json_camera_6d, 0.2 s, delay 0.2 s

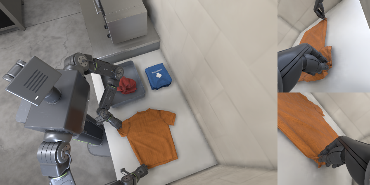R 30 517 1065, 17 32 93, 78 -62 7, 0, tips 13 39 105, 19 46 107, 3 40 105, -11 38 103, -23 39 92. L -159 269 1184, 13 43 89, -81 -48 34, 0, tips 12 -39 104, 19 -47 106, 3 -44 106, -10 -39 102, -23 -40 92. Base. Camera 1208, -5 -40 -92
{"right": {"position": [0.030, 0.517, 1.065], "rotation": [-0.597, -0.721, 0.351, 0.784, -0.617, 0.068], "gripper": 0.000, "thumb": [0.013, 0.039, 0.105], "index": [0.019, 0.046, 0.107], "middle": [0.003, 0.040, 0.105], "ring": [-0.011, 0.038, 0.103], "little": [-0.023, 0.039, 0.092]}, "left": {"position": [-0.159, 0.269, 1.184], "rotation": [-0.575, 0.765, -0.290, -0.809, -0.477, 0.345], "gripper": 0.000, "thumb": [0.012, -0.039, 0.104], "index": [0.019, -0.047, 0.106], "middle": [0.003, -0.044, 0.106], "ring": [-0.010, -0.039, 0.102], "little": [-0.023, -0.040, 0.092]}, "base": [0.000, 0.000, 0.000]}

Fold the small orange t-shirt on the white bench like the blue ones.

{"right": {"position": [0.031, 0.516, 1.065], "rotation": [-0.597, -0.721, 0.352, 0.785, -0.616, 0.067], "gripper": 0.000, "thumb": [0.022, 0.085, 0.067], "index": [0.013, 0.012, 0.086], "middle": [0.005, 0.026, 0.097], "ring": [-0.011, 0.039, 0.102], "little": [-0.023, 0.039, 0.092]}, "left": {"position": [-0.160, 0.269, 1.185], "rotation": [-0.575, 0.765, -0.290, -0.808, -0.478, 0.344], "gripper": 0.000, "thumb": [0.022, -0.084, 0.068], "index": [0.015, -0.017, 0.089], "middle": [0.005, -0.028, 0.096], "ring": [-0.010, -0.039, 0.102], "little": [-0.023, -0.040, 0.092]}, "base": [0.000, 0.000, 0.000]}
